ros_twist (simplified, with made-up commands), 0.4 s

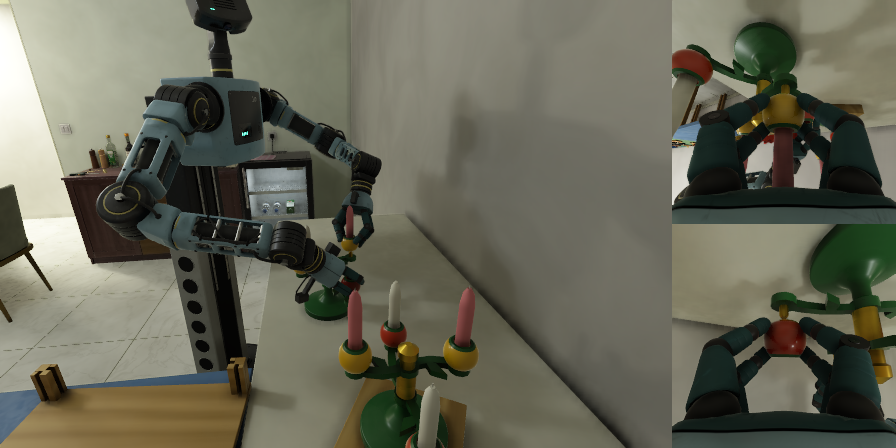R 468 -281 124, 44 57 -70, -79 62 0, 28, tips 19 -21 131, 19 23 131, -19 24 131, -19 -21 131. L 449 -142 177, -12 -57 -82, 98 -20 0, 26, tips 19 20 131, 19 -22 131, -19 -23 131, -19 21 131. Base. Camera 584 -953 532, -20 92 -35, 98 20 -2

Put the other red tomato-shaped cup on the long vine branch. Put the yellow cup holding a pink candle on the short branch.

right_twist: {linear: {x: 0.001, y: -0.005, z: -0.015}, angular: {x: -0.02, y: -0.05, z: 0.00}}
right_gripper: {position: 0.013}
right_thumb: {thumb_x: 0.000, thumb_y: 0.000, thumb_z: 0.000}
right_index: {index_x: 0.000, index_y: 0.000, index_z: 0.000}
right_middle: {middle_x: 0.000, middle_y: 0.000, middle_z: 0.000}
right_ring: {ring_x: 0.000, ring_y: 0.000, ring_z: 0.000}
left_twist: {linear: {x: 0.007, y: -0.005, z: -0.011}, angular: {x: 0.05, y: -0.02, z: 0.00}}
left_gripper: {position: 0.011}
left_thumb: {thumb_x: 0.000, thumb_y: 0.000, thumb_z: 0.000}
left_index: {index_x: 0.000, index_y: 0.000, index_z: 0.000}
left_middle: {middle_x: 0.000, middle_y: 0.000, middle_z: 0.000}
left_ring: {ring_x: 0.000, ring_y: 0.000, ring_z: 0.000}
cmd_vel: {linear: {x: 0.000, y: 0.000}, angular: {z: 0.000}}
